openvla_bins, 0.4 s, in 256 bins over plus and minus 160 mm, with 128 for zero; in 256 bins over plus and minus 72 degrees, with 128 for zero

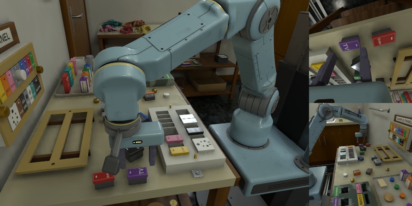R -62 126 443, -2 87 49, -99 7 -15, 51. Camera 388, 2 -87 -48

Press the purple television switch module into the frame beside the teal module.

127 131 129 128 128 128 180
